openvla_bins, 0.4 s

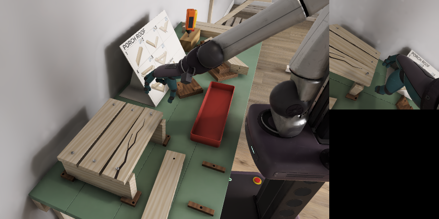R -19 -52 836, -21 69 69, -89 -43 16, 69, tips 15 4 125, 24 88 125, 6 89 125, -10 40 66, -21 39 60. Base. Camera 721, 0 -74 -67

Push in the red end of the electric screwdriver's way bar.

146 99 167 117 134 145 185 128 128 128 128 128 128 128 128 128 128 128 128 128 128 128 128 128 128
